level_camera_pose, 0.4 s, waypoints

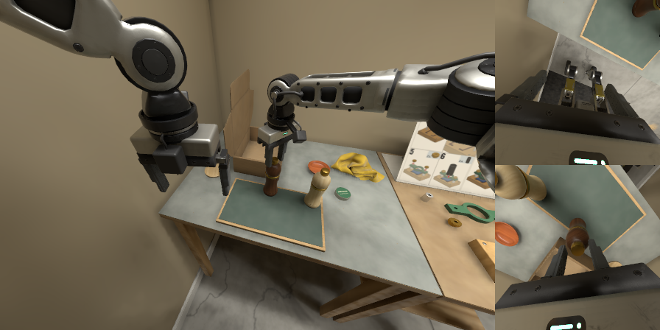R 85 337 394, 0 100 0, -81 0 -59, 41. L -101 241 204, 0 100 0, 100 0 -7, 110. Base. Camera 508, 0 67 74, 100 0 0
R521584349500600500419500441041 L475560301500600500600500493110 B500500500

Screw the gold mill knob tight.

R521584348500600500462500407001
